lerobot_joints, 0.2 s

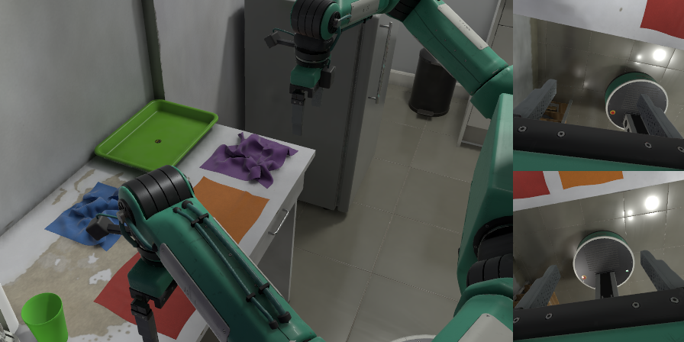R joints 119 24 -90 100 -62 97 -103, 499 -39 1121, 0 0 -100, 0 -100 0, 110. L joints 137 67 -122 99 108 -99 28, 530 458 1066, 0 0 -100, 0 -100 0, 110. Torso joints 538. Base. Camera 235 839 1692, 31 -72 -62, -92 -40 1
{"right_j1.pos": 118.8, "right_j2.pos": 23.9, "right_j3.pos": -90.1, "right_j4.pos": 99.5, "right_j5.pos": -62.0, "right_j6.pos": 96.8, "right_j7.pos": -102.6, "right_grip.pos": 100, "left_j1.pos": 136.5, "left_j2.pos": 67.1, "left_j3.pos": -122.3, "left_j4.pos": 98.9, "left_j5.pos": 108.2, "left_j6.pos": -98.7, "left_j7.pos": 28.2, "left_grip.pos": 100, "t1.pos": 537.7, "forward.pos": 0.0, "left.pos": 0.0, "turn_left.pos": 0.0}

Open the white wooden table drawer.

{"right_j1.pos": 118.9, "right_j2.pos": 23.9, "right_j3.pos": -90.1, "right_j4.pos": 99.5, "right_j5.pos": -62.0, "right_j6.pos": 96.8, "right_j7.pos": -102.7, "right_grip.pos": 100, "left_j1.pos": 135.8, "left_j2.pos": 67.2, "left_j3.pos": -121.9, "left_j4.pos": 102.4, "left_j5.pos": 106.8, "left_j6.pos": -96.7, "left_j7.pos": 29.3, "left_grip.pos": 100, "t1.pos": 537.7, "forward.pos": -0.2, "left.pos": 0.1, "turn_left.pos": 0.0}
